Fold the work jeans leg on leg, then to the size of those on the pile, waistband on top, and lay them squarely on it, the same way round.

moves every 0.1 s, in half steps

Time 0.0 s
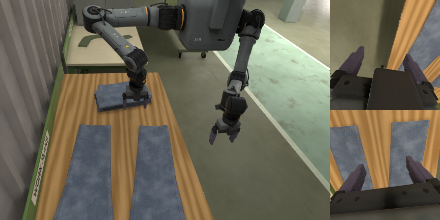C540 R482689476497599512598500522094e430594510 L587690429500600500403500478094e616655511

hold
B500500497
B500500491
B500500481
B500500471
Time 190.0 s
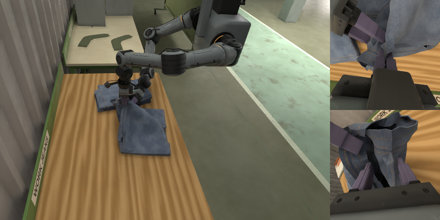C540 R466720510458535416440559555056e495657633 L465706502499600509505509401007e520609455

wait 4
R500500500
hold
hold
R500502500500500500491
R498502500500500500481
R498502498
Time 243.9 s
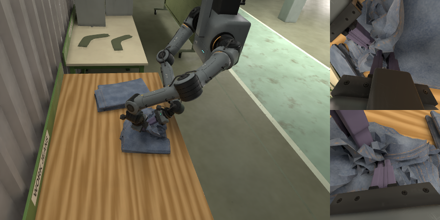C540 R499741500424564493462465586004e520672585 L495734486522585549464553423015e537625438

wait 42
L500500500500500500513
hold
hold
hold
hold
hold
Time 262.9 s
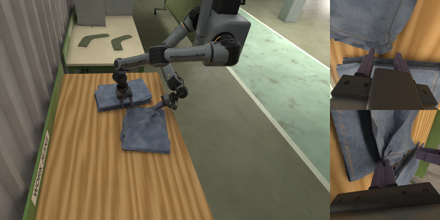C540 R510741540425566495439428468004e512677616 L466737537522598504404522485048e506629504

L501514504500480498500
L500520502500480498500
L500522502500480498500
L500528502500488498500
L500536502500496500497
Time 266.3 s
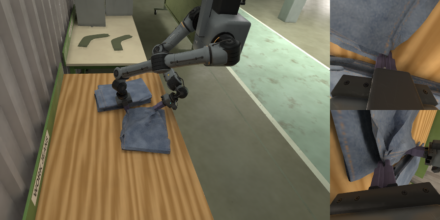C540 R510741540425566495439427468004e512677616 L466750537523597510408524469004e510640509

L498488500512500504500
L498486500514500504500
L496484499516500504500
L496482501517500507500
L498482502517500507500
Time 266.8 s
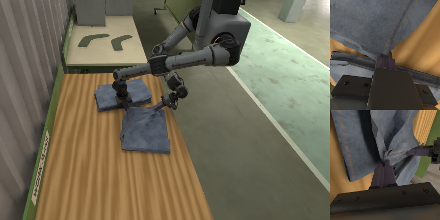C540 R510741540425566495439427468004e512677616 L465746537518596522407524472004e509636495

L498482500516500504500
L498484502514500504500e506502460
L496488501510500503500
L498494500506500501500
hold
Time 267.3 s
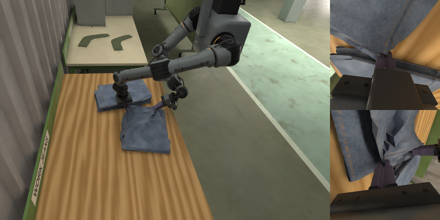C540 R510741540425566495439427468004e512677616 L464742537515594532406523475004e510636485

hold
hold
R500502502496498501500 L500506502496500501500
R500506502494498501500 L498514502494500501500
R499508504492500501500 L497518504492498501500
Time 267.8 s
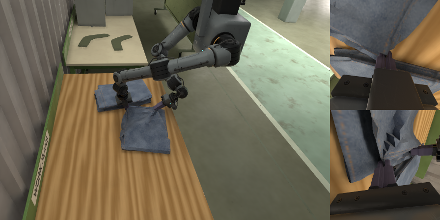C540 R510742540424565492440426470004e511676615 L464744537514594530406522474004e510636487

R501508504490500501500 L497520504490498501500
R501508504490498501500 L497518504492500501500
R501508504492500499510 L497514504494500501510
R502504502494500499500
L498502502498500500500
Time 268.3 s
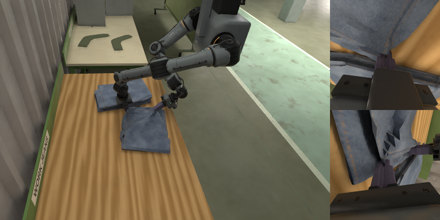C540 R510744541424564487440424476004e507672614 L464748538514596524406520472008e510638493

hold
L500500502
L502500498
hold
hold
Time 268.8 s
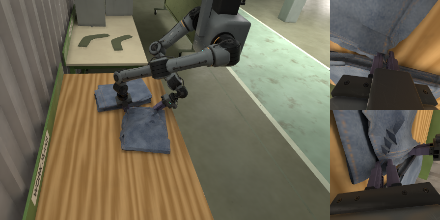C540 R510744541424564487440424476014e507672614 L464748538514596523406520472014e510638493

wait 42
R500500500500500500514 L500500500500500500512
R496496499
R492492497 L500500500500500500522
R492490497
R496490499500500500508 L500498500500500500513
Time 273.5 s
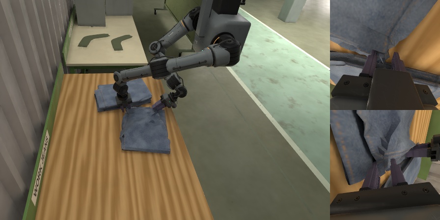C540 R509742540424564487440424476030e506671615 L464748538514596523406520472040e510638493

R510492503 L498486500
R523492506500500500504 L496474499500500500506
R531484507 L496462497
R531476507500502500500 L499456496
R519480505496506497500 L499466496498496500500
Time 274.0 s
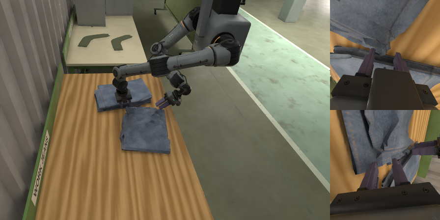C540 R515738542424564487440424476034e509674617 L463740538514596523406520472046e509633489

R504488501492510497505 L502482498496490499504
R498492500491514495500 L504486499496488499500
R498492500491516493503 L507484497494486499500
R498490498489518492500 L506484499494484501500
R498488500487520494503 L508484501494484501504
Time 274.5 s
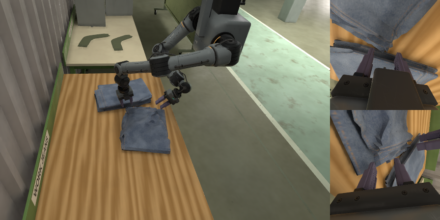C540 R515735542427568492432427494045e512677621 L464735537510597520411518458054e509630485

R498488500487520492500 L509482497492482499500
R496488499485520490504 L507482497492482499503
R496488499485522490500 L508486499492480501500
R496488497483524491504 L508490499490480501503
R498490498483526489500 L510494498490478499500
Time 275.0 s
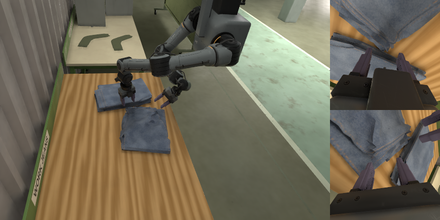C540 R514732541432574497427434519053e516681624 L467731537508599513420514441060e509628482

R494492499483526489504 L510496498492478497503
R496496499481526489500 L510498498492476497500
R496498499481528489504 L512500498490476497503
R496498499481528489500 L512500500491476495500
R494498499481528489504 L512498500491476495503
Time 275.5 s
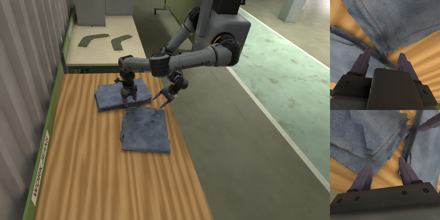C540 R513731541441581500430448549065e521684627 L470730536509599507437511423069e509629483

R494498499482528487500 L510498498490476497500
R494500497480528487504 L512498498492476497503
R494500497479528489500 L514500498492476497500
R494500499481528489503 L512500498490476497503e496496512
R494500499481528489500 L510498499491476495500e493486517
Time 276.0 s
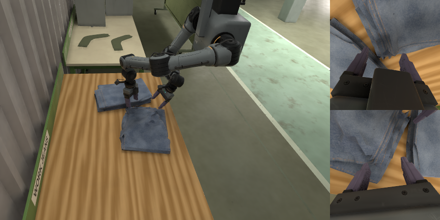C540 R511731541451587500442467575072e528688630 L473730536511599501457506410075e509629485

R494498497481528489504 L510498499491476495503e496484516
R494498497481526489500 L510500498490476497500e496490514
R494500497483526489503 L512500498492476497503e497490510
R494502499483526489500 L512500500492478497500e494488515
R495500495483524489503 L510498498492480497500e494484515
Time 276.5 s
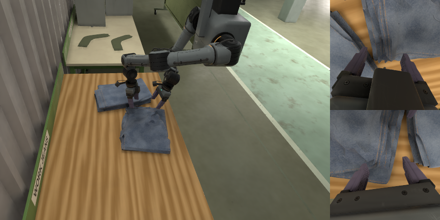C540 R510731540460592496461487591082e535691632 L476730535515599496478499402081e507626489

R494500497485522490500 L510498498492480497500
R494500497485522490503 L510500499492480497504
R494500499485522492500 L510500499492482497500e498498512
R494500499487520492500 L508500499494484497500e496488512
R494500499489518492500 L506500499494484497500e499490510
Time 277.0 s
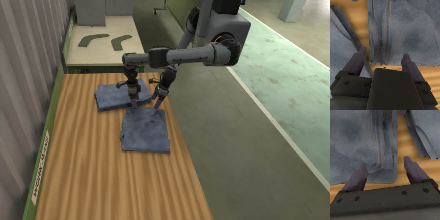C540 R508731540467594491480502598085e542693632 L479730535519598493496493400085e507624491

R496500497489516494503 L506500499494486497503
R496500497491514495500 L508500501496488497500
R494500499493512495500 L506500501496490497500
L502500498498494500500
R500500500498502500500
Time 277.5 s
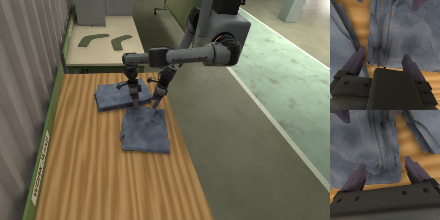C540 R507731539470595488490510599088e547695632 L480730535521597492505490401088e506624493

hold
hold
R498508500498500502500 L498510500498500498500
R498518500 L498520500
R498528502498500502500 L497528504496502497500
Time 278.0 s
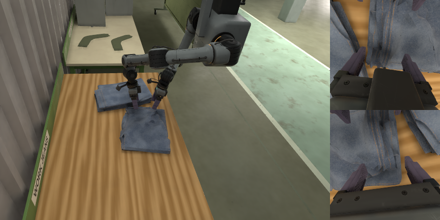C540 R507733539469594486490511599088e546695633 L480733535522597491505489401088e506626495

R496532499495500503500 L497534504496504497500
R494534501 L495536503496504497500
R496534501496500501500 L495534503496502497500
R498528500496500501500 L496530501496502497500
R498522502498500502500 L498524502
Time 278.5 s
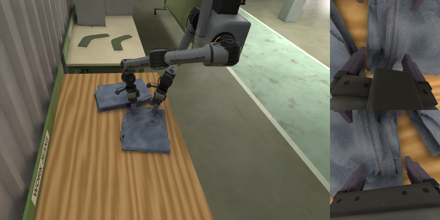C540 R506742539467593483490514599088e545694636 L479742536525596487501486401088e507633505

R498512502 L498514500498500500500
hold
hold
L500500500
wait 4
R500500498e486496502
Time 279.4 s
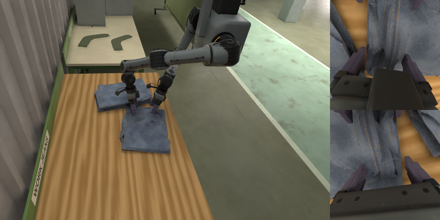C540 R506743539467593483490514598088e545694637 L479743536525596486502485401088e508634506

Re478494501
Re480494499
Re482496495
Re477494493
Re465490489
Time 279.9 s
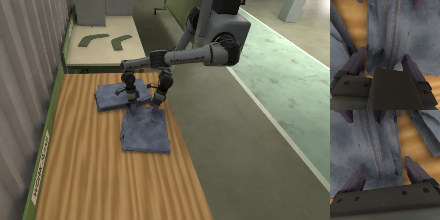C540 R506743539467593483490515598088e541693637 L479743536525596486502485401088e508634506

Re450486482
Re435480476
Re418472470
Re398464463
Re402466463
Re412470467
R500500500500498500500e422474470
Re323422437
R495500507500500500500e290388428
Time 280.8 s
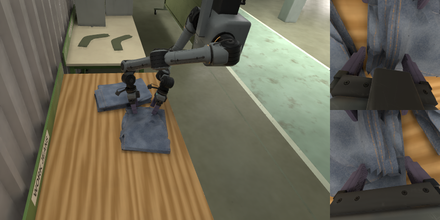C540 R507742536466592480488517598088e531689633 L479743536525596486501485401088e508634507

Re320384435
Re363390443
Re412410455
Re439426459
Re448424454
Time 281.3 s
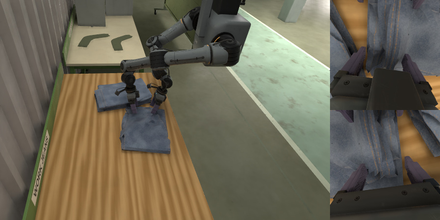C540 R506743539466592482490516598088e499664620 L479743536525596486501485401088e508634506

Re458430457
hold
hold
hold
hold
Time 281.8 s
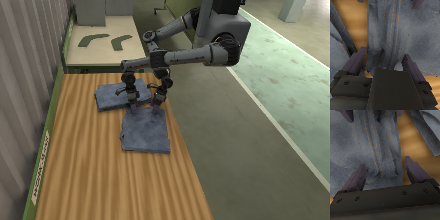C540 R506743539467593482490515598088e494655615 L479743536525596486501485401088e508634506

hold
R500506500 L500506500
R500512500502500500500 L500512500
R500516500 L502516502502500500500
R498516498 L500518502
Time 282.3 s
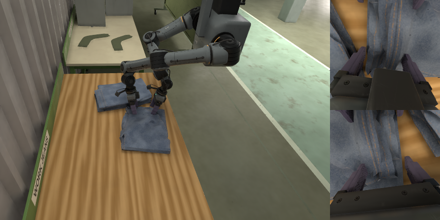C540 R506745539467593483490514598088e495656614 L479745536525596487502486401088e508636507

R500518500502500500500 L500520500
R500518500 L500520502502500500500
R500516498e501500492 L500516502
R500512500 L500512502
R500508500 L500508502
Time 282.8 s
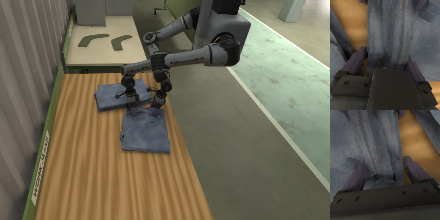C540 R506749539466593484490514599088e495657613 L479750536525596488502487401087e509639509

L500504500
hold
hold
R500502502
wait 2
R498506502508502499500 L502504500506498501500
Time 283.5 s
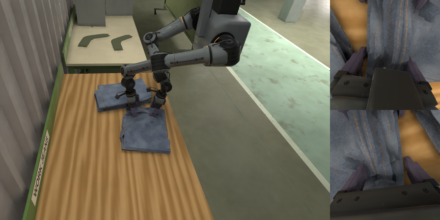C540 R506750539467593483490514598088e495657613 L479750536525596487502487401087e509639509

R498510502512506500500 L504508503512496500500
R500510502514506500500 L504508501514496500500
R499510504516506500493 L502508500514498500492
R500512500 L503508496
R501512496508502501485 L505510495506500501484
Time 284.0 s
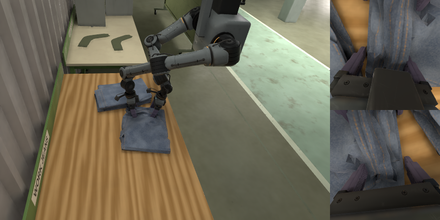C540 R506750538466594492494506600087e498659607 L478750536525597497504495400087e509639502

R499514494 L505510493
R499514490506502501477 L504510486502500500476
R501514496 L504510488
R499514504506500501492 L505510497506500501490
R498514498 L505510497
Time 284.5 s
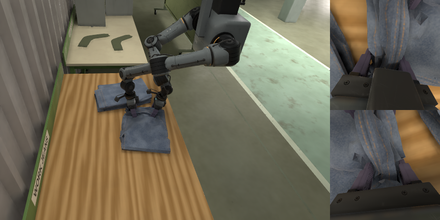C540 R506749535466594492493506600058e498659605 L478750533524597496505495400058e509638499

R500514498506502501490 L505510495504500501490
R500514498506502501500 L505510493
R500514500506500501490 L507510495504500501490
R500514498 L505510493
R500514498506502501490 L505512495504500499490
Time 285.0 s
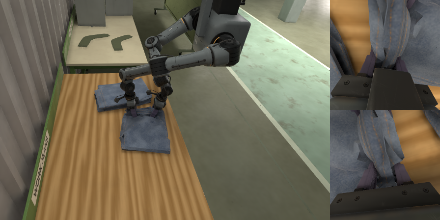C540 R506749533466594492493506600041e499659602 L479750531524597497505496400041e509638497

R501514496 L505512491
R502516498504500499490 L507512491502500500490
R503516494 L506512489
R503516494504500501490 L506512487500500500490
R503516490504502501490 L506512485500500500490
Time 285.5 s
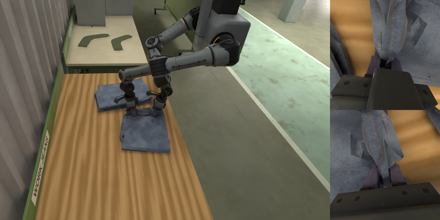C540 R506749531466594493493504600026e500659600 L478750530525597498505497400022e509638495

R503516490502502498490 L507512483500502500490
R506516489502500498490 L507512481500502502490
R506516489502500500490 L507512481500500502490
R507516491500502500490 L507512483498500500490
R507516495500502498490 L506512487498500500491
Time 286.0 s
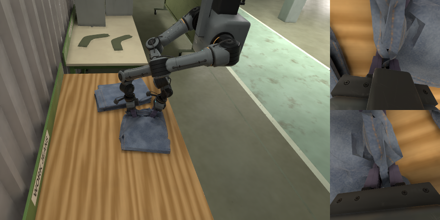C540 R505749529465593494494504600022e501659597 L479750527525597499504498400017e509637493

L505512491500500502491
L505512491500500502491
hold
L507512491
hold
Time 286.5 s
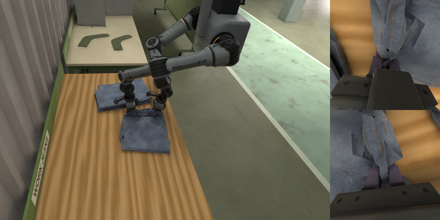C540 R505749529465594494494504600022e501659597 L479750527525597499504498400017e509637493

hold
hold
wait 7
R507508497500500500500 L507502491498500500500
R507498495 L507492491496500499500
R507486493498498502500 L505482491496498499492
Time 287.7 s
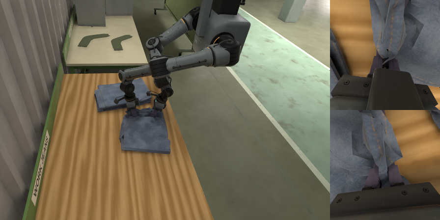C540 R506747529465593494493504600020e501659597 L479748527525597498505497400015e509637492

R505476491497496504500 L503470492496498497492
R501468492498498502490e490474486 L501462496498498498492
R501462490500498502491e485460478 L501460496
R499458490500498502491e485454476 L499458494
R501458490e485454478 L501456494500498498500
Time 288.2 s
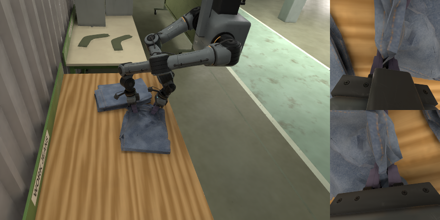C540 R506737527463592492490505599018e498651593 L480737525526597497506496400014e508630487

R501458494500498498500e485450478 L499454492
R499458492e485448480 L499454492500498500500
R499458492500498500500e489448478 L498456490
R499460492e491446478 L499460490498498498500
R499464494e493448479 L499462490500496498500e499464490
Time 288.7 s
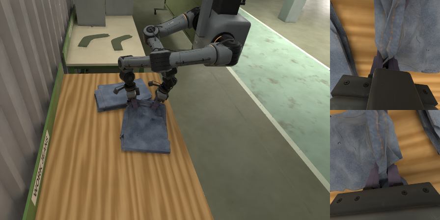C540 R506726524463593491489505599018e494637587 L480725523526597498508495400014e508622481

R499468496e495452481 L498466490e499458494
R499474494500498500500e498460486 L499472490
R501478496e497468491 L501478492
R500488498 L501486496
R500496500
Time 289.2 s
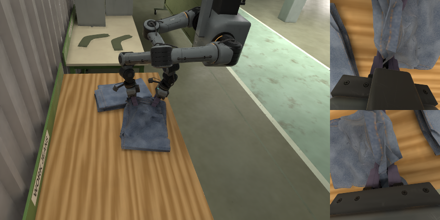C540 R506720523463593491488505599018e493627584 L480719520526597498509496400014e509615479

hold
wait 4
R500500498
hold
hold
hold
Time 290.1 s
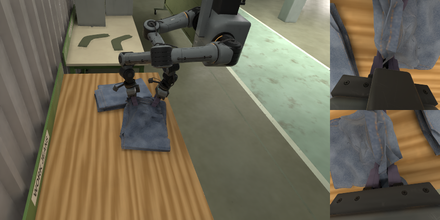C540 R506720523463593491488505599018e493627584 L480720521526597498509496400014e509615479

hold
R498488498e501484494 L499488496498498500500
R499476496500498500500e501470490 L499476492
R499466492e499458490 L498466490500498500500
R499462492500498500500e502446486 L499462490500496498500e502470486
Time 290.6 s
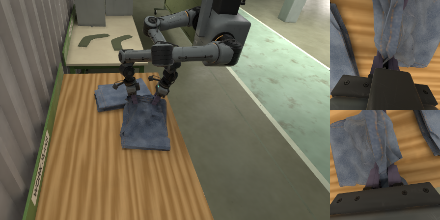C540 R506715522463593490487505599018e493621583 L480714519526597498510495401014e509612477

R499458492500498500500e505438482 L500456488500496498500e504456488
R499454490500496500500e504436486 L500452488500496500500e508456489
R499450490e506438489 L500452486500496500500e511462483
R501450490500498500500e512436490 L500450486e510458487
R499452490500496500500e513438492 L500450486500496498500e509454493
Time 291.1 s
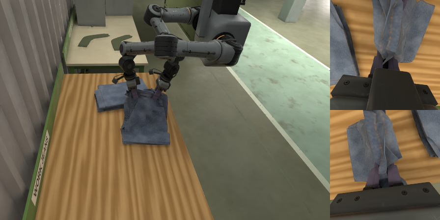C540 R506702519464593489484505599018e495604579 L480701515525597499513496401014e511601473

R499452490e509452497 L500452486e511460492
R499456490500498500500e506464501 L500456486498496498500e509470491
R499460490500498500500e508462499 L500460488e509476493
R499464492500498500500e512460500 L499466492500498500500e507474497
R501472494500498500500e510466499 L501472494500498500500e509474497
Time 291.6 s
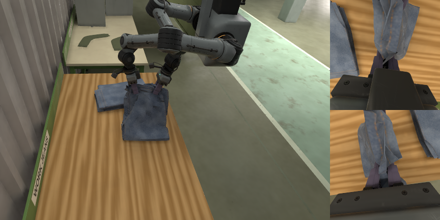C540 R506691517464593489482505598018e498592579 L480691512526597500515496401014e514592470

R501484496e506480501 L501484496e504486501
Le499496504
hold
hold
hold
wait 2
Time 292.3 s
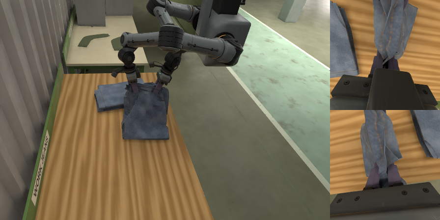C540 R506690516464593489481505598018e499590579 L480690512526597500515495401014e515590470

hold
R500496500 L500496500
R500488500e500490502 L500488500e500490500
R500476500e500476500 L498474498e500476502
R498462500e500462500 L498462498e500462502
R498452500e500454502 L498452500e500456502
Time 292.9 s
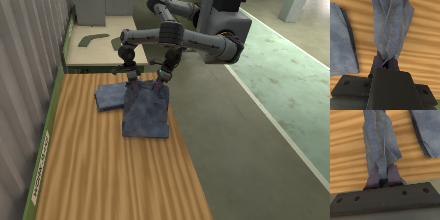C540 R506685517464593489481505598018e499585579 L480685512526597500515496401014e515585470

R500446500e499450504 L500446500e502452500
R500452500e500454502 L500452500e500456502
R500454500e500456500 L500454500e500456502
R500456500e500458500 L500456500e500458502
R500458498e500458500 L498458500e500458502
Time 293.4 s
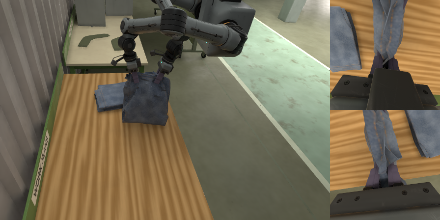C540 R506672517464593489481505598018e499573579 L480672512526597500515496401014e515573470

R500458498e500458500 L498458498e500458502
R500458500e500458500 L500456498e500458502
R500458500e500458502 L500456500e500458502
R500458500e500460500 L498458500e500460502
R500462500e500462500 L498464500e498464502
